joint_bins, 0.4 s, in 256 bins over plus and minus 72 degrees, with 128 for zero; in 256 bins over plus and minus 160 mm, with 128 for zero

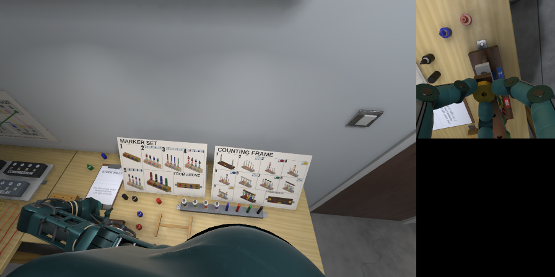R joints -96 43 46 -35 -108 -64, 89 487 953, 0 1 -100, -91 42 0, 20, tips 0 -20 151, 15 8 151, -16 9 151. Torso joints 818. Base. Head 25 52. Camera 98 33 1706, 56 26 -79, 42 -91 0

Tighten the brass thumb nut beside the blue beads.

131 139 106 142 123 161 36 128 112 136 145 138 138 111 138 138 128 128 128 128 128 128
